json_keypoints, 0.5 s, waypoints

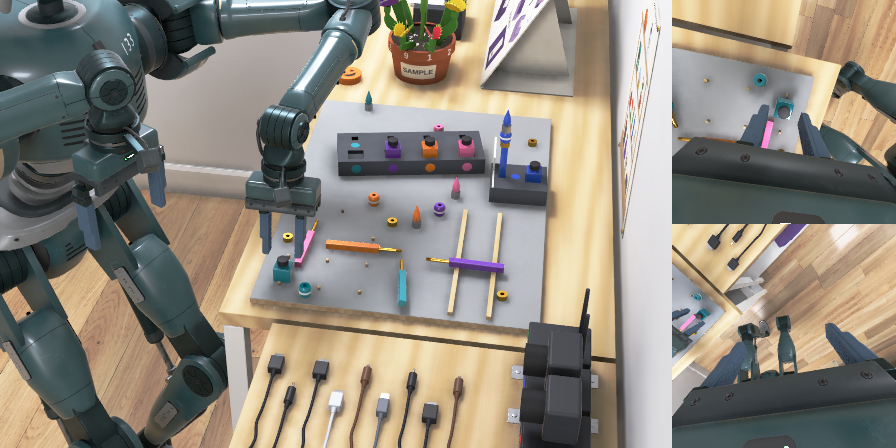R 368 -195 1089, 0 0 -100, 0 -100 0, 110. L 394 92 875, 5 -13 -99, -91 -42 1, 42. Base. Camera 1330 -985 1967, -49 64 -59, 80 60 -1
{"right": {"points": [368.3, -194.4, 1208.9, 368.3, -129.5, 1088.8, 368.3, -259.5, 1088.9]}, "left": {"points": [388.1, 107.8, 993.8, 366.3, 78.9, 875.3, 422.5, 105.0, 874.8]}, "base": [0.0, 0.0, 0.000]}

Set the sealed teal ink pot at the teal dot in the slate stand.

{"right": {"points": [368.3, -194.5, 1208.8, 368.2, -129.6, 1088.8, 368.2, -259.6, 1088.9]}, "left": {"points": [387.2, 106.6, 957.9, 365.1, 78.1, 839.4, 421.7, 103.3, 839.0]}, "base": [-0.3, 0.1, 0.000]}
